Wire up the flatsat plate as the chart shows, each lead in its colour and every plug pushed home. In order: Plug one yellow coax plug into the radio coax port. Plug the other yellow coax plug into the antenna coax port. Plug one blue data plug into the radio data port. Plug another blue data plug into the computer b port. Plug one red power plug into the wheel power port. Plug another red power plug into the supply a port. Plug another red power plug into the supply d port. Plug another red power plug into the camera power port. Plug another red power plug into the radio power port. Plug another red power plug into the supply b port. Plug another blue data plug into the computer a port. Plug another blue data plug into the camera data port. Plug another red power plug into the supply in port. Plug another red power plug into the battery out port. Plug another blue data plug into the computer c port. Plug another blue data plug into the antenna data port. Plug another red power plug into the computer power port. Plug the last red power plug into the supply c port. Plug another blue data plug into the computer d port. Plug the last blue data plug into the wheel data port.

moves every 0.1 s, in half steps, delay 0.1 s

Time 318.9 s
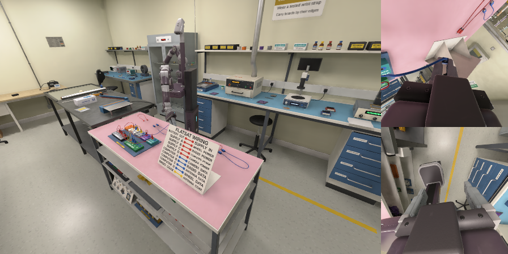C528 R414619823500600501535499594094e456519788 L459657547530553421567429478014e438567627

L462488493509562473500
L457494492508562471500
L454498492505564468500
L452498493503564467500
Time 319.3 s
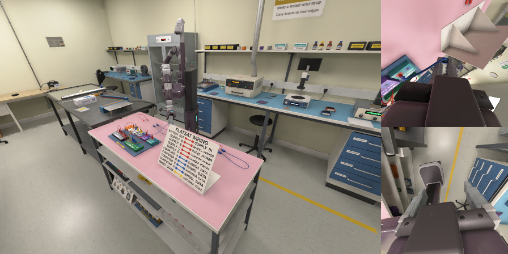C528 R414619823500600501535499594094e456519788 L451654545505555417534421450014e442564629

L455498496500564467500
L455498496498566463500
L455498496497566462500
L455498496494566461500
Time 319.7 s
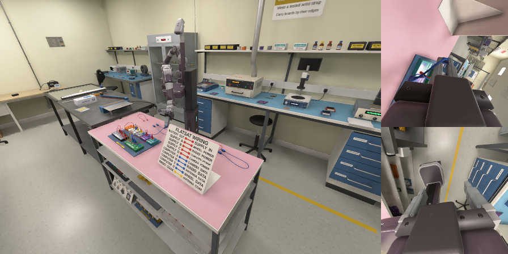C528 R414619823500600501535499594094e456519788 L442655544482558420485418444014e445564628

L456498495490568459500
L457498497488568455500
L457500497487568454500
L458502498487568454500
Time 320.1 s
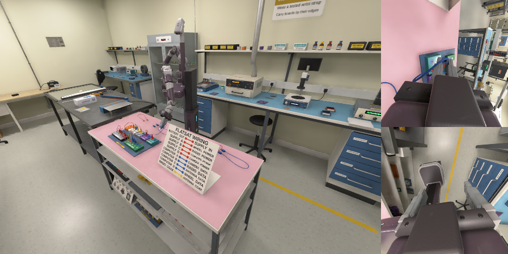C528 R414619823500600501535499594094e456519788 L432655543464562430438429468014e445565625

L461504499486570452500
L462508501485570450500
L465512501484568449500
L467516500482568450500
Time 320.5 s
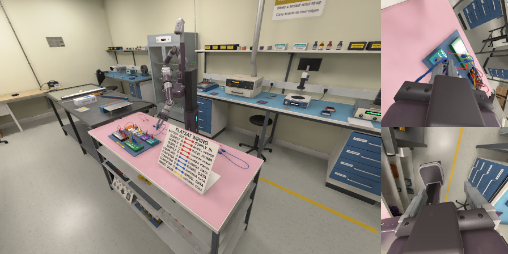C528 R414619823500600501535499594094e456519788 L424657542456571444411456514014e442566622

L471522500483564452500
L474528500484558458500
L481538500488540470500
L489548502494522483500
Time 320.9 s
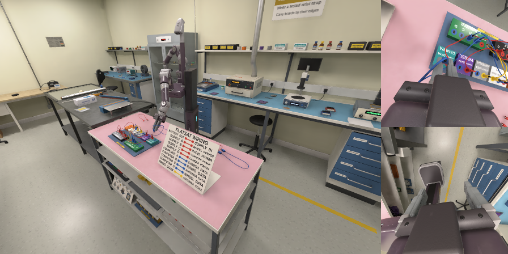C528 R414619823500600501535499594094e456519788 L418662541459580456420492559014e437570618

L497544502497510492500
L499532503
L499518503
L499508503
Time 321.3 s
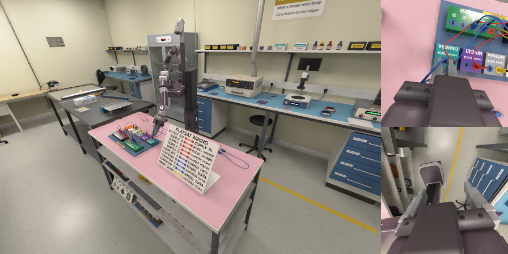C528 R414619823500600501535499594094e456519788 L416671541461582458426500568014e436577616

hold
hold
hold
L504510500
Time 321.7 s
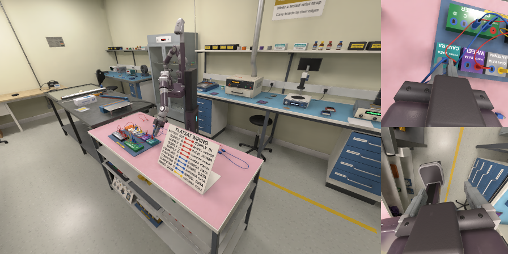C528 R414619823500600501535499594094e456519788 L416672541461582457426500567014e436578616

L508522495
L507526496
L503522501
L501514502
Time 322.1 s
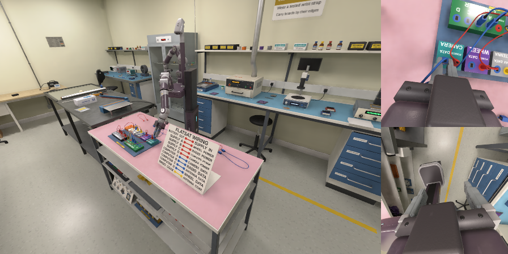C528 R414619823500600501535499594094e456519788 L418677540461582458426500568014e437583615

L499508503
L499510503
L499514503
L499516503
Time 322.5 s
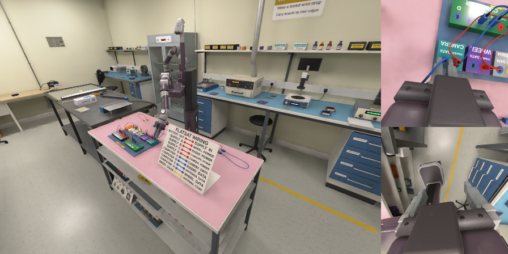C528 R414619823500600500535500594094e456519788 L418678540461581457426500567014e437585615

hold
hold
L499506503
L499498503
L500496504
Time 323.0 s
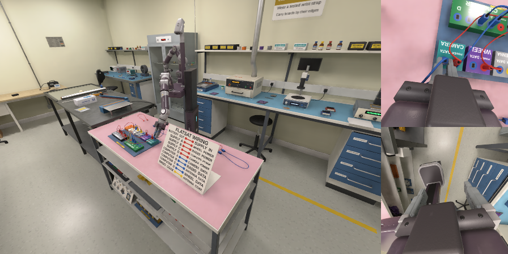C528 R414619823500600501535500594094e456519788 L418678540461581457426500567014e437585615

hold
L502500506
L500504504
L500510504
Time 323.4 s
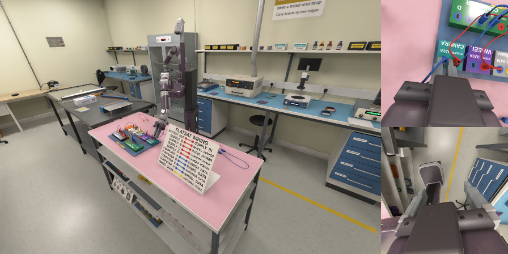C528 R414619823500600501535499594094e456519788 L418678540461581457426500567014e437584615

L500516504
hold
hold
hold
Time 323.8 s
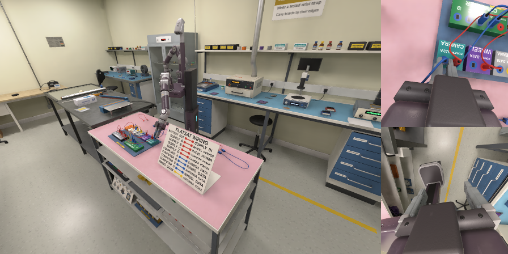C528 R414619823500600500535500594094e456519788 L418678540460581456426500567014e437585615

L499506503
L500498504
L500496504
L502498506
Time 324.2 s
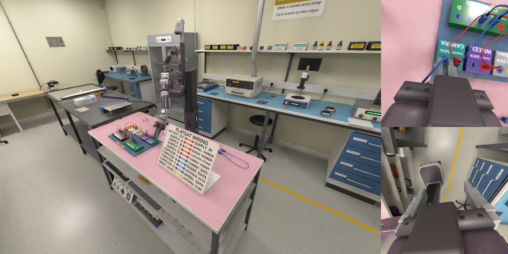C528 R414619823500600501535499594094e456519788 L418678540461582457426500567014e437584615

L502500506
L502504506
L500510504
L500516504
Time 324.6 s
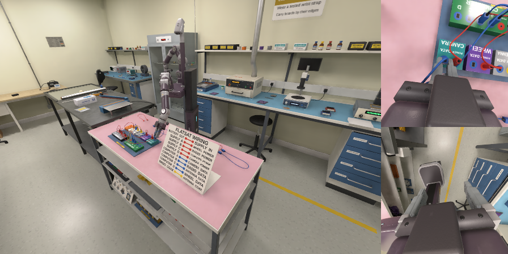C528 R414619823500600501535500594094e456519788 L418678540461581457426500567014e437584616

hold
hold
hold
L499506503
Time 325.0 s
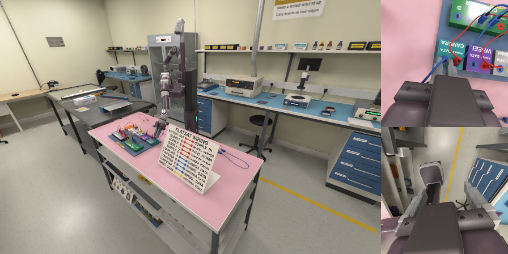C528 R414619823500600500535500594094e456519788 L418678541460581456426500568014e438585616

L499498503
L496498500
L492498495
L493500497
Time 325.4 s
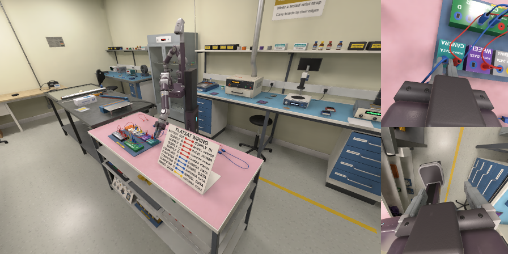C528 R414619823500600501535499594094e456519788 L418678540461582458426500567014e437584615

L497504499
L498510501
L498514501
L498516501
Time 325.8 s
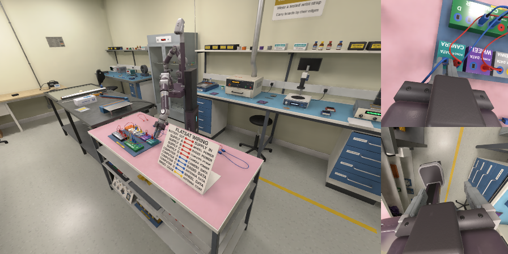C528 R414619823500600501535500594094e456519788 L418678540461581457426500567014e437585615

hold
hold
L499502503
L500488504
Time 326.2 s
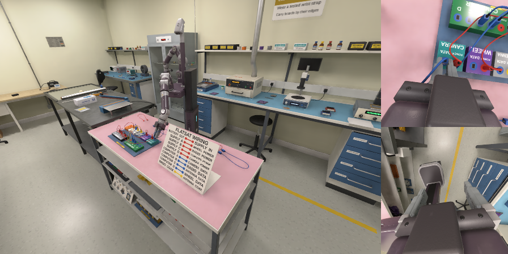C528 R414619823500600500535500594094e456519788 L418678540461581457426500567014e437585615

L500476504
L500468504
L499474506
L500486504
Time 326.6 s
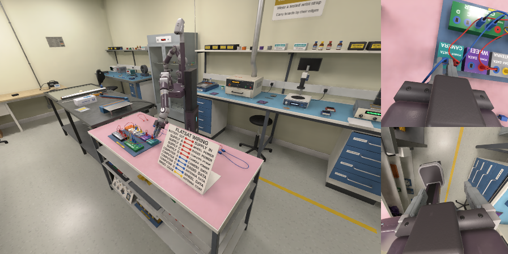C528 R414619823500600501535499594094e456519788 L418674540461582457426500567014e437581616

L498494501
L498498501
hold
hold
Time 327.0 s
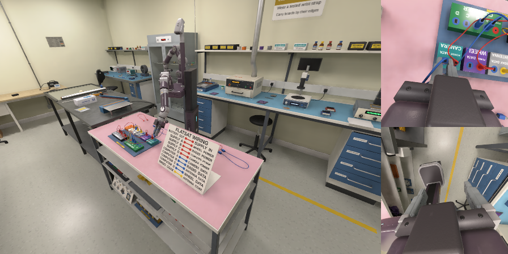C528 R414619823500600501535499594094e456519788 L418673540461582458426500567014e437580616

hold
L498508501
L496516498
L496518498
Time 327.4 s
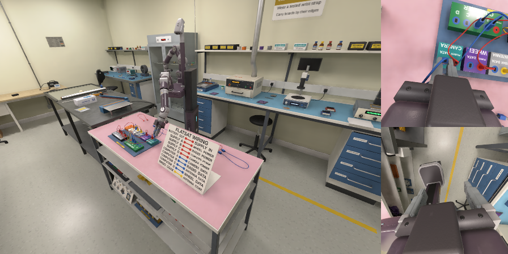C528 R414619823500600501535499594094e456519788 L418675540461582458426500567014e437580616

L497514499
L498510501
L499508503
L500508504
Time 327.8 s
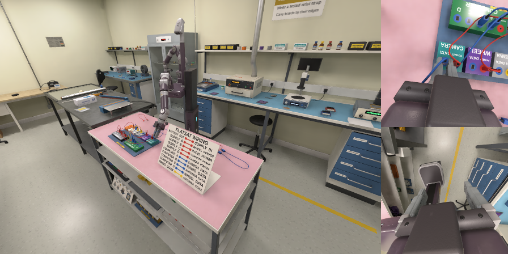C528 R414619823500600501535499594094e456519788 L417678539461582458426500567014e437584615

L499510503
hold
L499504503
hold
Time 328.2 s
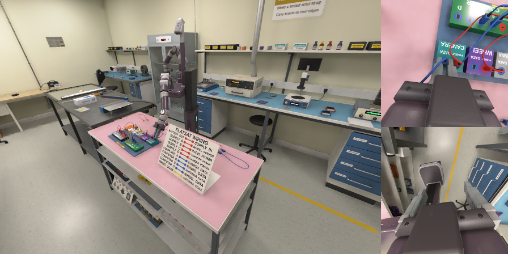C528 R414619823500600501535499594094e456519788 L417679539461582457426500567014e437586615

hold
L499508503
L499514503
L499518503
